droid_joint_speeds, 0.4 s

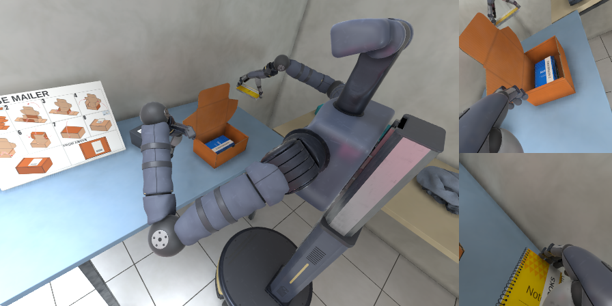R joints 62 66 -52 111 62 -67 31, 569 -308 207, 10 2 -99, 98 18 10, 96, tips 15 -25 117, 21 114 119, 4 113 124, -12 114 117, -28 104 103. L joints 31 49 -11 116 87 -95 -30, 442 243 173, 0 1 -100, -32 95 0, 96, tips 15 32 111, 21 -125 111, 4 -126 112, -12 -126 109, -29 -121 88. Torso joints 671. Base. Camera -30 614 703, 43 -62 -65, -73 -67 15

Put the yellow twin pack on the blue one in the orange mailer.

[-0.02, 0.31, 0.20, 0.49, 0.80, 0.13, -0.69, 0.00, 0.001, -0.003, -0.003, 0.000, 0.000, 0.000, 0.000, 0.000, 0.000, 0.000, 0.000, 0.000, 0.000, 0.000, 0.000, 0.00, 0.00, 0.00, 0.00, 0.00, 0.00, 0.00, 0.00, 0.000, 0.000, 0.000, 0.000, 0.000, 0.000, 0.000, 0.000, 0.000, 0.000, 0.000, 0.000, 0.000, 0.000, 0.000, 0.000, 0.000, 0.000, 0.000]
